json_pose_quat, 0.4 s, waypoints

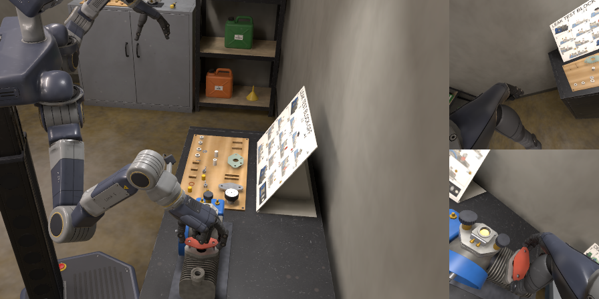R 364 -595 149, 2 -3 -100, 91 -42 3, 76, tips 15 2 125, 24 93 125, 6 93 125, -10 42 58, -22 41 53. L 422 298 359, 0 0 -100, -100 0 0, 96, tips 15 12 123, 21 -106 124, 4 -106 125, -13 -107 122, -28 -104 102. Base. Camera 155 -1294 887, 29 79 -55, 95 -32 4
{"right": {"position": [0.364, -0.595, 0.149], "rotation": [0.016, 0.843, 0.538, 0.000], "gripper": 0.076, "thumb": [0.015, 0.002, 0.125], "index": [0.024, 0.093, 0.125], "middle": [0.006, 0.093, 0.125], "ring": [-0.010, 0.042, 0.058], "little": [-0.022, 0.041, 0.053]}, "left": {"position": [0.422, 0.298, 0.359], "rotation": [0.000, 0.707, -0.707, -0.001], "gripper": 0.096, "thumb": [0.015, 0.012, 0.123], "index": [0.021, -0.106, 0.124], "middle": [0.004, -0.106, 0.125], "ring": [-0.013, -0.107, 0.122], "little": [-0.028, -0.104, 0.102]}, "base": [0.000, 0.000, 0.000]}

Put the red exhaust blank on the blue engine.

{"right": {"position": [0.364, -0.595, 0.145], "rotation": [0.012, 0.844, 0.536, 0.001], "gripper": 0.062, "thumb": [0.015, 0.008, 0.125], "index": [0.024, 0.090, 0.126], "middle": [0.006, 0.091, 0.125], "ring": [-0.011, 0.042, 0.058], "little": [-0.021, 0.040, 0.053]}, "base": [0.000, 0.000, -0.001]}
